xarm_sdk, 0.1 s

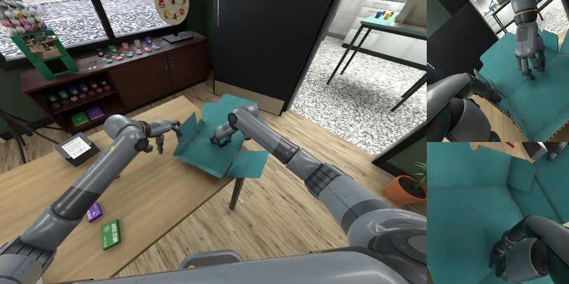R 616 -112 25, 11 -14 -98, 14 98 -13, 10, tips 26 56 117, 25 65 126, 6 99 124, -15 75 121. L 567 131 131, 13 -11 -99, -74 65 -17, 96, tips 17 13 122, 28 -96 126, 6 -122 118, -18 -107 121. Base. Head -6 50. Camera 124 -7 641, 64 -6 -77, -10 -100 0
right.set_servo_cartesian([616.4, -111.8, 24.7, -172.7, 7.6, 173.0])
right.set_gripper_position(89)
right.move_thumb(26.0, 55.6, 117.0)
right.move_index(25.1, 65.0, 126.3)
right.move_middle(5.6, 99.2, 124.5)
right.move_ring(-15.0, 74.6, 121.2)
left.set_servo_cartesian([567.1, 130.6, 131.3, -170.4, 0.0, -131.4])
left.set_gripper_position(850)
left.move_thumb(16.6, 13.3, 121.6)
left.move_index(28.0, -95.6, 125.6)
left.move_middle(5.6, -122.5, 118.1)
left.move_ring(-18.0, -107.2, 121.2)
base.move(0.0, 0.0, 0.0)
head.move(-5.6, 50.4)

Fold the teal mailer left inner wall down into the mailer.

right.set_servo_cartesian([617.5, -115.1, 14.9, -171.5, 7.5, 172.9])
right.set_gripper_position(0)
right.move_thumb(25.9, 61.3, 113.7)
right.move_index(25.4, 64.8, 126.7)
right.move_middle(5.6, 100.5, 124.9)
right.move_ring(-15.1, 74.5, 121.2)
left.set_servo_cartesian([571.2, 149.2, 155.9, -169.9, -0.2, -132.1])
left.move_thumb(16.5, 13.3, 122.2)
left.move_index(28.3, -98.9, 124.9)
left.move_middle(5.6, -116.0, 121.0)
left.move_ring(-18.4, -107.2, 121.2)
base.move(0.1, 0.0, 0.0)
